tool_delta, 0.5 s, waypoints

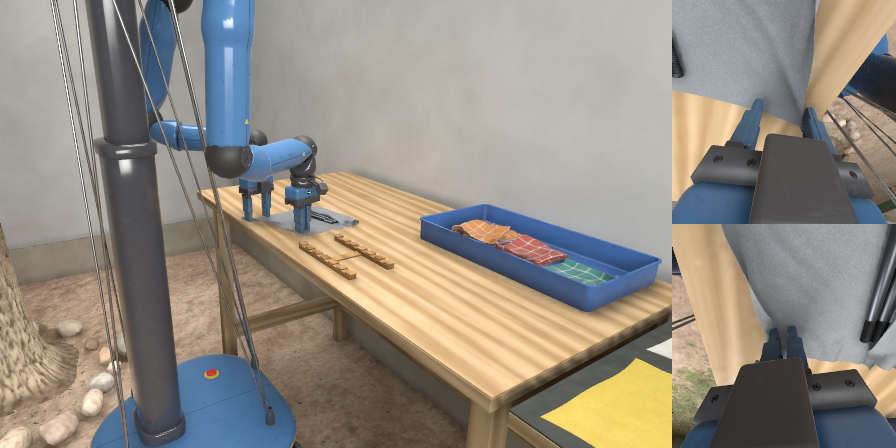R -89 464 1321, -1 100 -1, 63 1 78, 12. L -233 464 1431, 0 100 0, -70 0 -72, 56. Base. Camera 478, 0 32 95, 100 -1 0

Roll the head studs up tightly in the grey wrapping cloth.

R500495501500500500512 L499502502500500500501 B500500500
